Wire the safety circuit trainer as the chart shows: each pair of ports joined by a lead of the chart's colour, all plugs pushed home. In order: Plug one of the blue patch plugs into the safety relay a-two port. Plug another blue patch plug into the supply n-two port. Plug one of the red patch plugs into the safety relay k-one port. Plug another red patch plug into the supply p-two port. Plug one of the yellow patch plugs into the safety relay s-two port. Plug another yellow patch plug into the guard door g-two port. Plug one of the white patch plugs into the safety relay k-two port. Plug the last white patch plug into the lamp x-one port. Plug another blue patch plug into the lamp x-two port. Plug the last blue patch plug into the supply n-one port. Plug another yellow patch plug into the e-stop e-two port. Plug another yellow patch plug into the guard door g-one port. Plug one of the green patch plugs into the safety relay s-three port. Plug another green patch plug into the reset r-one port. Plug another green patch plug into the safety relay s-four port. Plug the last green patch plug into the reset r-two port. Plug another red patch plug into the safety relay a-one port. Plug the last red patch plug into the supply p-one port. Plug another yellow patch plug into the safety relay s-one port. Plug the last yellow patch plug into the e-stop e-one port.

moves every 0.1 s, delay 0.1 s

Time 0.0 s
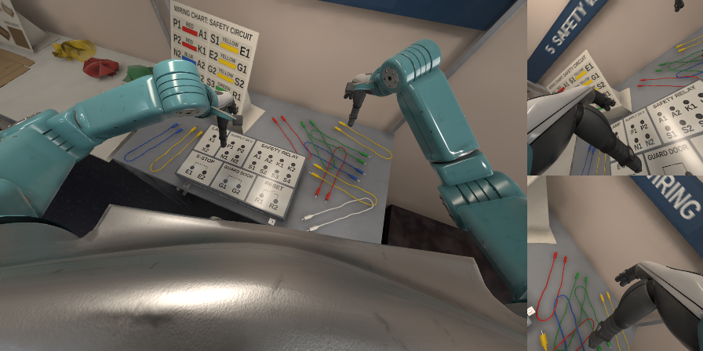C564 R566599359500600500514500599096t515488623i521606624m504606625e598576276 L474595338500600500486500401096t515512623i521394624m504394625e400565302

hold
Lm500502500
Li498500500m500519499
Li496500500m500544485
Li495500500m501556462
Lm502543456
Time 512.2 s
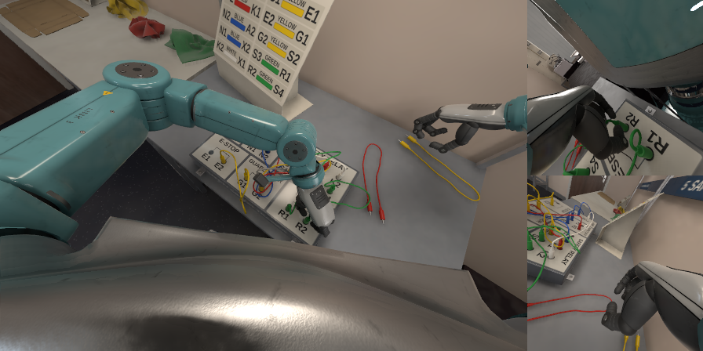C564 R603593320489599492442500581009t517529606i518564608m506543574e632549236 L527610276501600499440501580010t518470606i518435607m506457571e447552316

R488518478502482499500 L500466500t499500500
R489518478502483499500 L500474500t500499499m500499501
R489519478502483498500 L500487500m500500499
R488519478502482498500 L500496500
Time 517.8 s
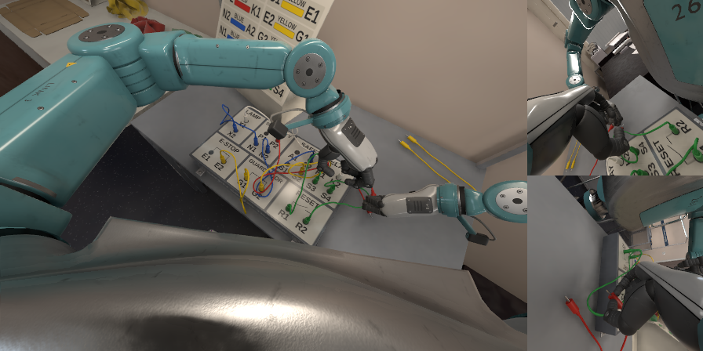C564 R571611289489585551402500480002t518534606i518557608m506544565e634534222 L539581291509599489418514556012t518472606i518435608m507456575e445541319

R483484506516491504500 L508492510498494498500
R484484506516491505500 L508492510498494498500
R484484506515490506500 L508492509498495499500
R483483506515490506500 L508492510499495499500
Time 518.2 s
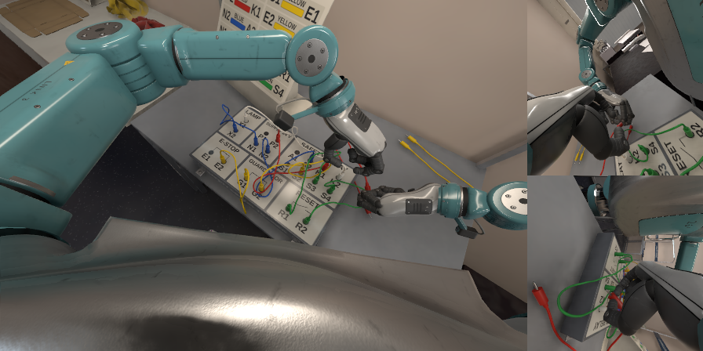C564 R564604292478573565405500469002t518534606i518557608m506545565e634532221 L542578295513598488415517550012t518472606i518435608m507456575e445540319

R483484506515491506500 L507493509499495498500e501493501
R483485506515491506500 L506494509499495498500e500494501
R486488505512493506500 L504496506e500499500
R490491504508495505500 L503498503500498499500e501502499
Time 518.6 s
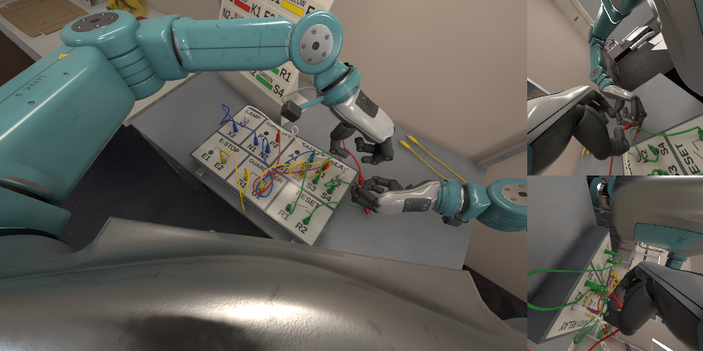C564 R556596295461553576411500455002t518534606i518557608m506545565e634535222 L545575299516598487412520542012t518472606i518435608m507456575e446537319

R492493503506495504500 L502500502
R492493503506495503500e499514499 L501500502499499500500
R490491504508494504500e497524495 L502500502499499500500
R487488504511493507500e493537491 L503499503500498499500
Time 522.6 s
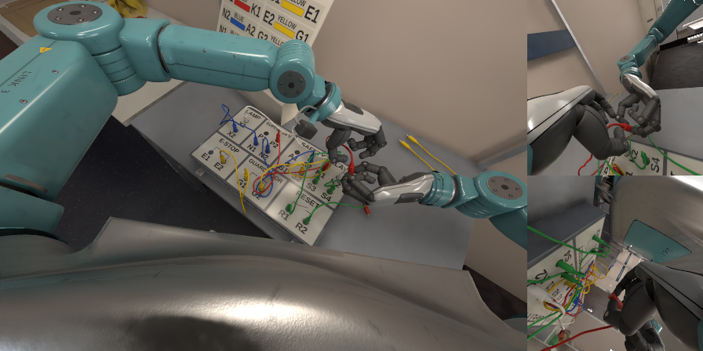C564 R546586298442526577420499440002t518534606i518557608m506545565e630556218 L547580301523592469403520487012t518472606i518435608m507456575e440536320

L501507498
L502508497
hold
hold
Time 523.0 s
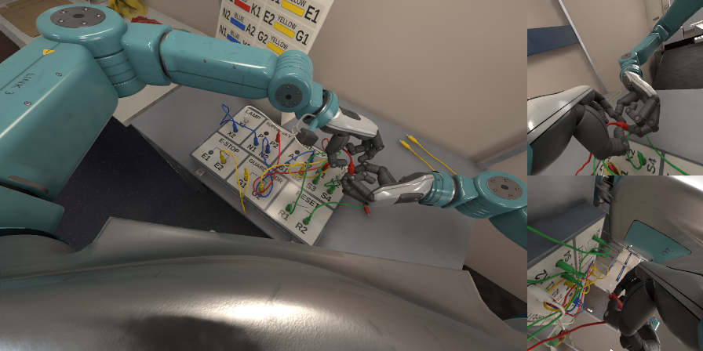C564 R546586298442526577420499440002t518534606i518557608m506545565e630556218 L547582300525591468403520484012t518472606i518435608m507456575e440536319

hold
hold
hold
L500501500m499501500
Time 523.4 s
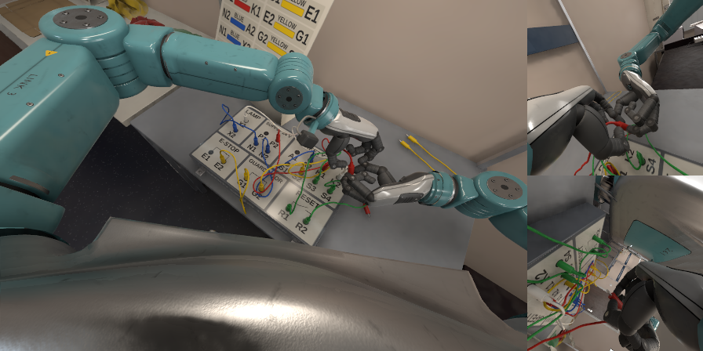C564 R546586298442526577420499440002t518534606i518557608m506545565e630556218 L547583299525591468403520484012t518472606i518435608m507456574e440537319

hold
hold
hold
hold
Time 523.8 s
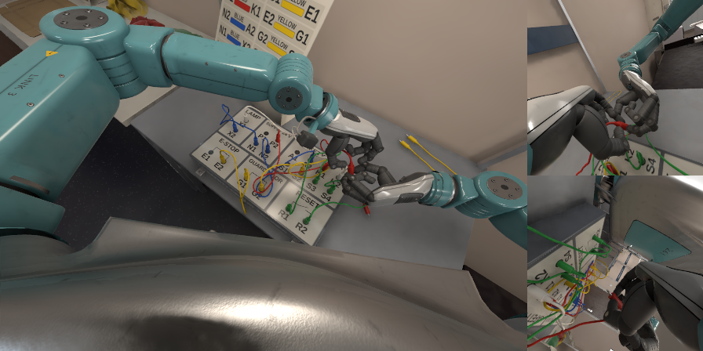C564 R546586298442526577420499440002t518534606i518557608m506545565e630556218 L547583299525591468403520484011t518472606i518435608m506457574e440537319

hold
Lm500499500
hold
Lm501499500
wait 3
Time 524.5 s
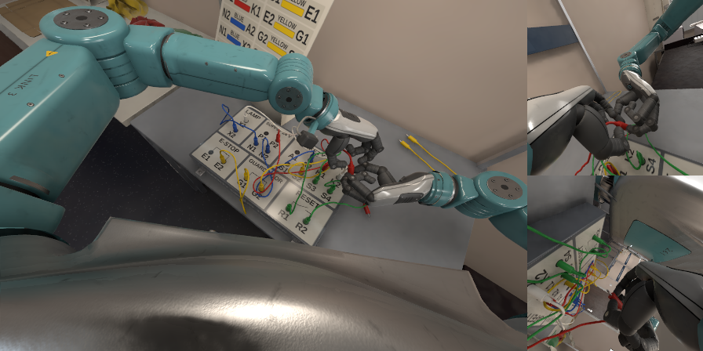C564 R546586298442526577420499440002t518534606i518557608m506545565e630556218 L547583299525591468403520484012t518472606i518435608m506456574e440537319

hold
Lm499501500
Lt500499500i500502499
Lt500495500i500506499
Li500505500
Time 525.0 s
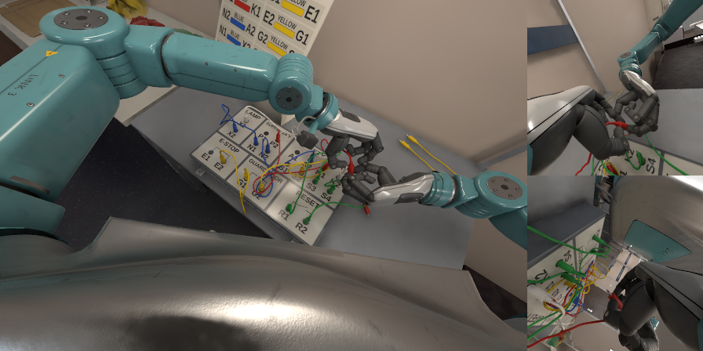C564 R546586298442526577420499440002t518534606i518557608m506545565e630556218 L547583299525591468403520484011t518472606i518435608m506457574e440537319

Li500505500
Lt500498500i501505500
Lt500498500i501505500
Lt500498500i501505500
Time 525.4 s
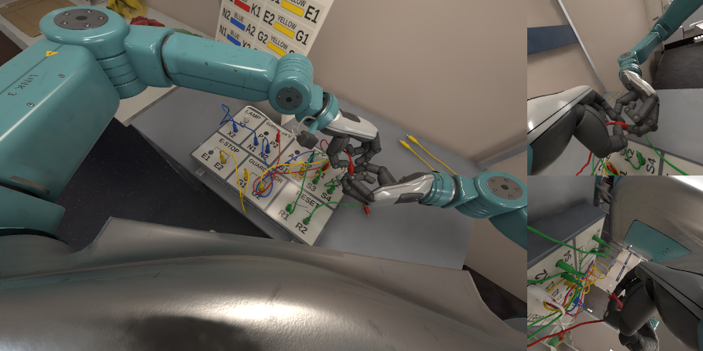C564 R546586298442526577420499440002t518534606i518557608m506545565e630556218 L547583299525591468403520484003t518467606i518441608m506457574e440537319

Lt500497500i500505500
Lt500497500i500505500
Lt500497500i500505499
Lt500500499i500502499
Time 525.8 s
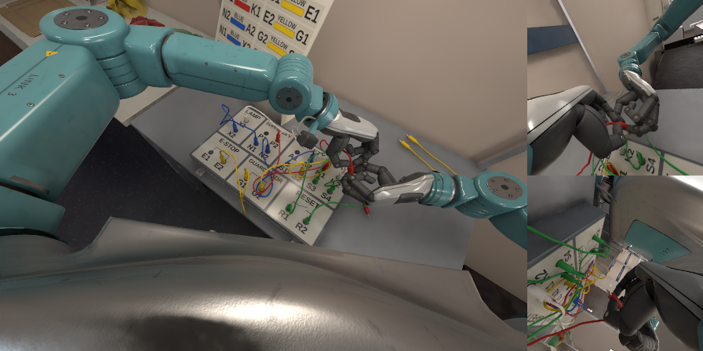C564 R546586298442526577420499440002t518534606i518557608m506545565e630556218 L547583299525591468403520484000t518465607i519446609m506457574e440537319

Lt500495497i501506496m501499498
Lt501491495i502510494m501500497
Lt501489494i502511493m500500497
Lt501490495m500500497
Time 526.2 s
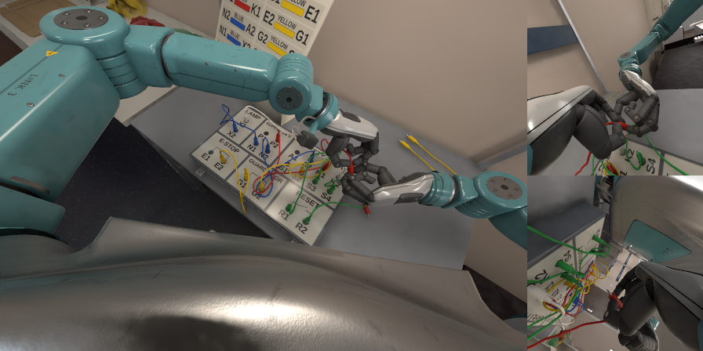C564 R546586298442526577420499440002t518534606i518558608m506545565e630556218 L547583299525591468403520484000t518464606i519446608m507457572e440537319

Lm500500497
Lm500500497
Lm500500497
hold
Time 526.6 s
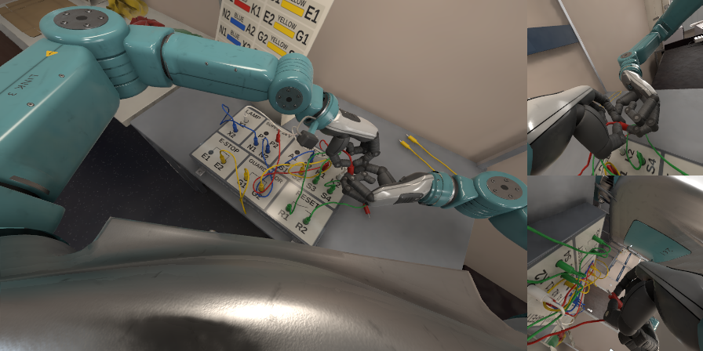C564 R546586298442526577420499440002t518534606i518558608m506545565e630556218 L547583300525591468403520484000t518464606i521447608m506457569e440537319

Ri501496498 Lm500500497
hold
Lm500500497
hold
hold
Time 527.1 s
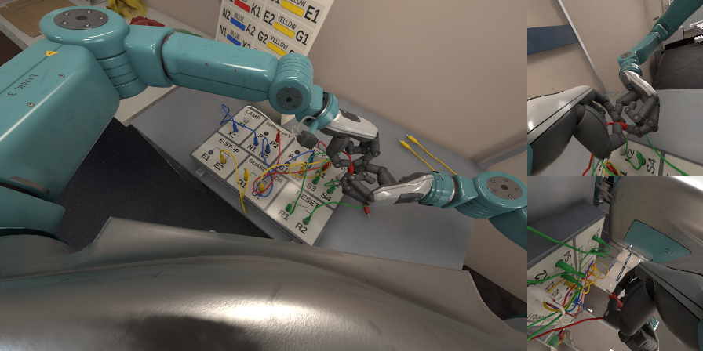C564 R546586298442526577420499440002t518534606i519558608m506545565e630556218 L547583300525591468403520484000t518464606i521447608m506456565e440537319

Rt500501500i500497499 Lm500499498
Ri500499500
Rt500499500i500501500
Rt500498500i500502500
Rt500497500
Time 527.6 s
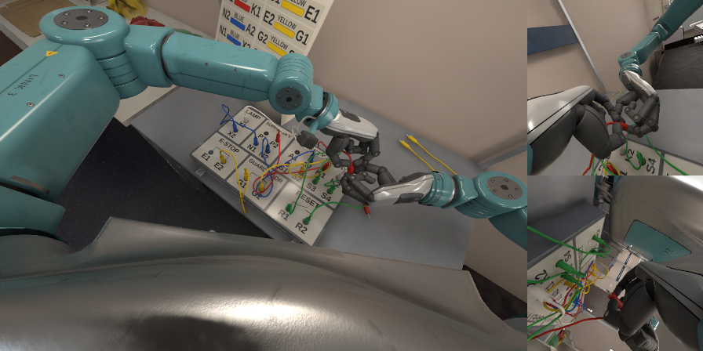C564 R546586298442526577420499440002t518534606i518559609m506545565e630556218 L547583300525591468403520484000t518464606i521447608m506455563e440537319

Rt500497500i500502499
Rt500497500i500504499
hold
Rt500499500
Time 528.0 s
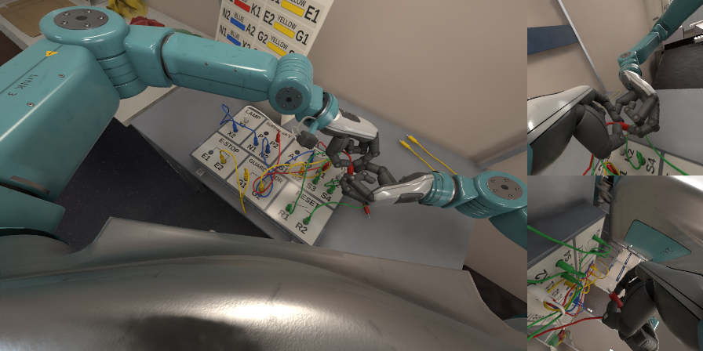C564 R546586299442526577420499440007t518531606i518562608m506545565e630556218 L547583299525591468403520484000t518464606i521447608m506455563e440537319

Rm500499504
R501500499i499501500m500500506
R504499495m500499507e501494494
R508498490m500500505e500493487
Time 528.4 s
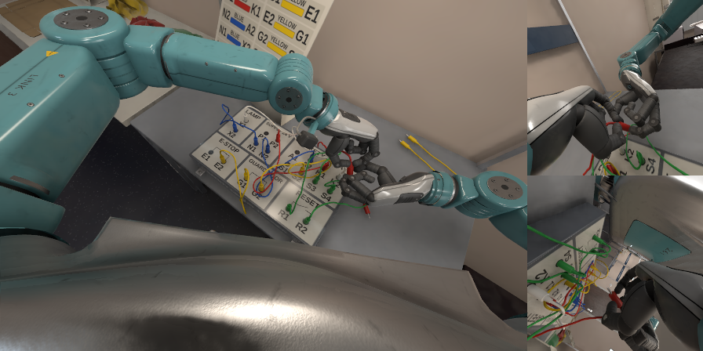C564 R547586298442526577420499440009t518530606i518564608m506544568e630556218 L547583299525591468403520484000t518464606i521447609m506455563e440537319

R513499485500501499500m500500502e498494477
R518501483499503498500m500500502e493500467
R521507485495507497500i500499500e488506463 L498499504501502501500
R523514489491511495500e487506465 L495499509503506502500
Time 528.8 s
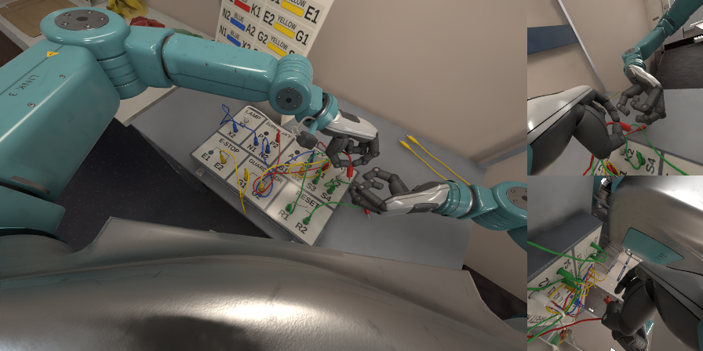C564 R552586293444527578419500442009t518530606i517565608m506544573e628554209 L547583299525591468403520484000t518464606i521447609m506455563e440537319

R521518494489512493500e490503477 L492499513504510502500
R518519499487511492500e497497490 L489500517505513503500
R514518502485510493500e503493501 L488500518506514503500
R512517503485509493500e506491507 L489501518506515502500
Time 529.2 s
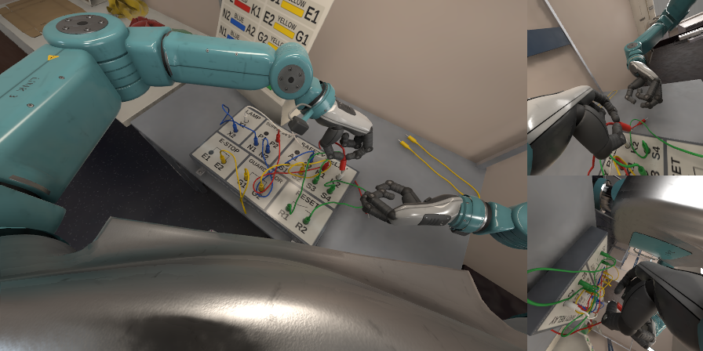C564 R561594290460544581410500455009t518530606i518564608m506543574e625556199 L544583305517594470402518497000t517464606i521447608m506455563e440539319

R511516502484508493500e509487512 L489502518507515502500
R510515503484508494500e512480521 L488503518507515502500
R509514503483507494500 L488504518507515501500
R508513504483506494500 L488505518507515501500
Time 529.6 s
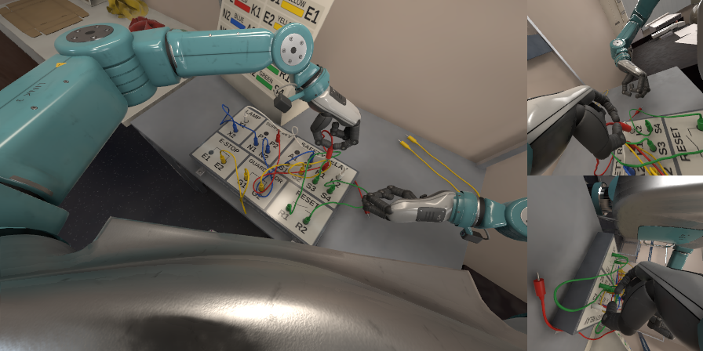C564 R567602291475565572406500467009t518530606i518564608m506543574e628550204 L538584313509597476403514521000t517464606i521447608m506455563e441541319

R508513504483506495500e510481529 L489507517507515500500
R507513503483507496500 L489508517507516500500
R507512503483506496500 L489510516507516500500
R506512503482505496500 L490511516507515500500
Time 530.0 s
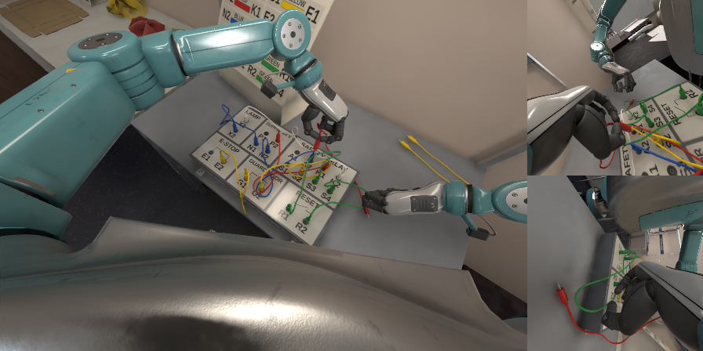C564 R570607292485580558403500475009t518530606i518564608m506543574e633540217 L534586320505599484409511540000t517464606i521447608m506455563e444543319

R506511504482505496500 L491514515507515499500
R506511503482505497500 L492516513507516498500
R505511503482505497500 L493518510507516498500
R505511503482505497500 L494519508507516498500
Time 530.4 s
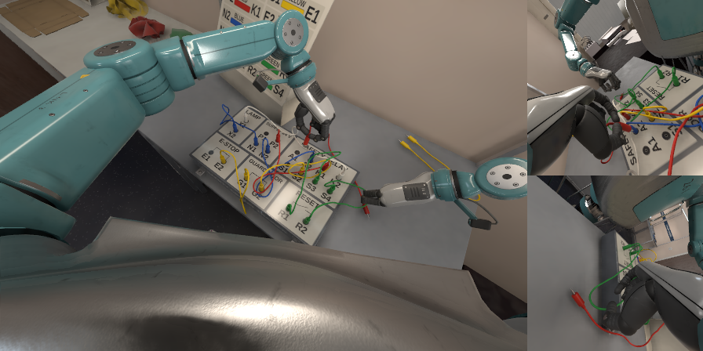C564 R574613292495595532401500484009t518530606i518564608m506543574e633527236 L529593327504600494423507564000t517464606i521447608m506455563e447546318

R504511504482505498500 L495519506506514498500e507504498
R504511504483505498500 L497518504505511498500
R504511503487503499500 L499515502503507498500
R504512502493502500500 L500513501
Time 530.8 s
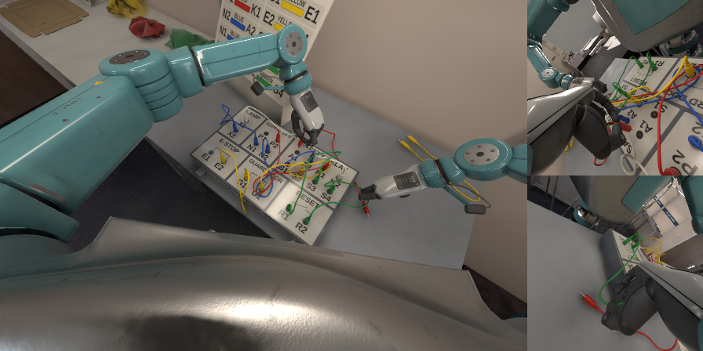C564 R576619293500600506400500491009t518530606i518564608m506543574e629523251 L527600330507600501438503578000t517464606i521447608m506455563e450548317

R502509501 L500508501
R501505501 L500503500
hold
hold
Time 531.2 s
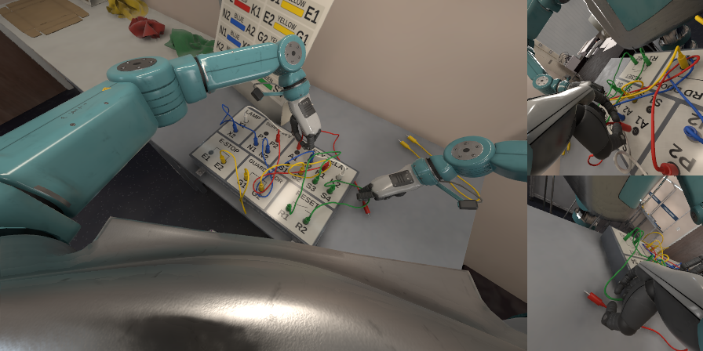C564 R577622293500600500400500493009t518530606i518564608m506543574e628525255 L527604331507600502440503580000t517464606i521447608m506455563e451550316

hold
L499501500501500498500
L499503499501500496500
L499503499500500496500
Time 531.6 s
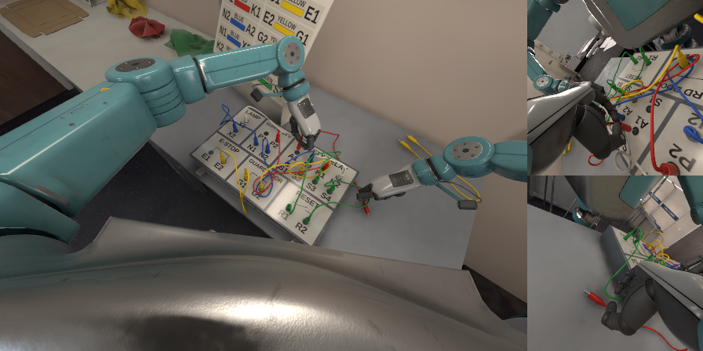C564 R577622293500600500400500493009t518530606i518564608m506543574e628525255 L527605330509600503440503580000t517464606i521447608m506455563e450550317

L499503499500500496500
L499504499
L500505500
L501504501
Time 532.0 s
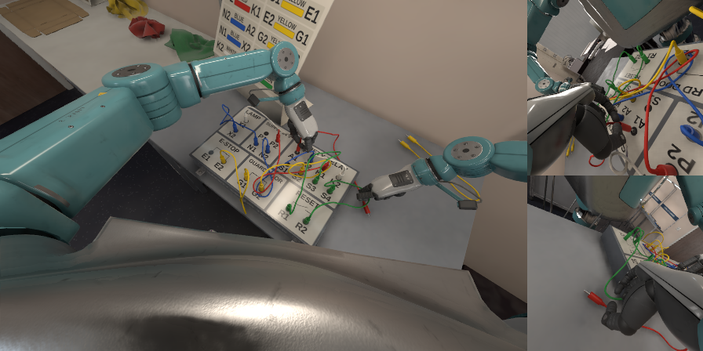C564 R577622293500600500400500493009t518530606i518564608m506543574e628525255 L527606330514599503440506580000t517464606i521447608m506455563e447553316

L500504500
L500503500
hold
L500502500
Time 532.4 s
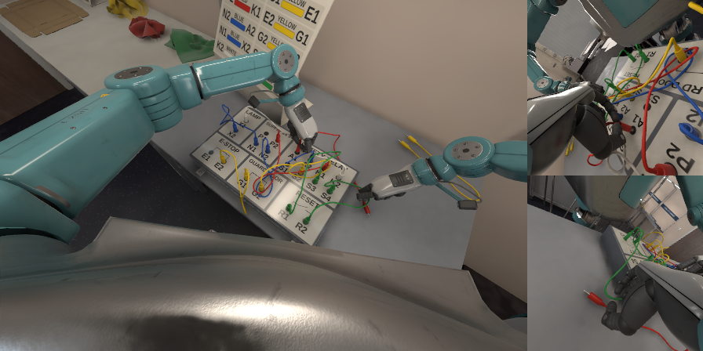C564 R577622293500600500400500493009t518530606i518564608m506543574e628525255 L527607330514599503440506580000t517464606i521447608m506455563e448553316

hold
hold
L500503500
L500504500
L500504500
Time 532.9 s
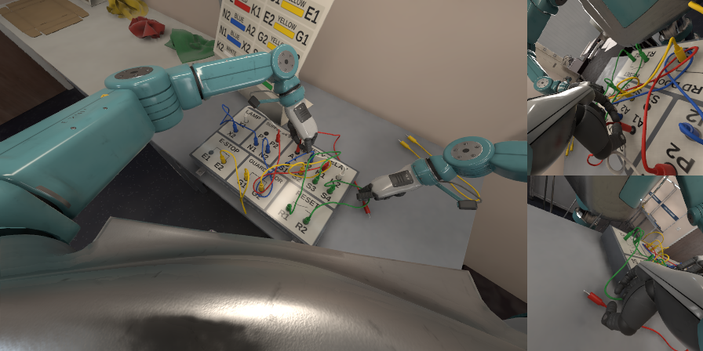C564 R577622293500600500400500493009t518530606i518564608m506543574e628525255 L527607330514599503440506580000t517464606i521447608m506455563e448553316

R500500500 L500504500
hold
hold
hold
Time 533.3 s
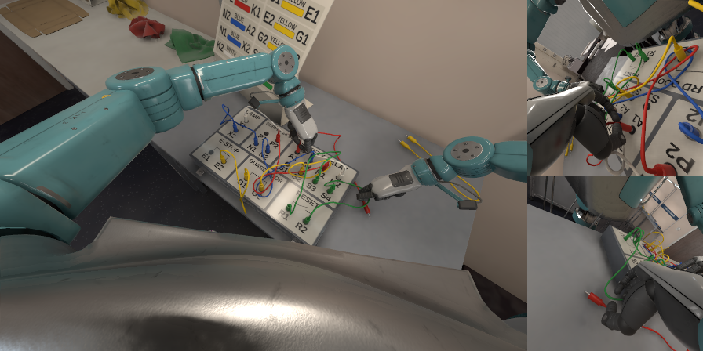C564 R577622293500600500400500493009t518530606i518564608m506543574e628525255 L527608330514599503440506580000t517464606i521447608m506455563e448554316

hold
L499502501498500505500t502486492i501514491
L499504501496500510500t502485492i501514490
L500507501496500509500
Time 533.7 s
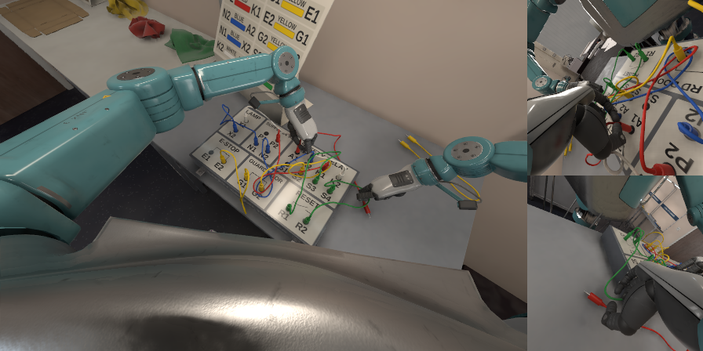C564 R577622293500600500400500493009t518530606i518564608m506543574e628525255 L527608330511599502440505580000t517464606i521447608m506455563e450553316

L500509501498500506500i503515490
L499512500
L498515500500500502500
L498517501
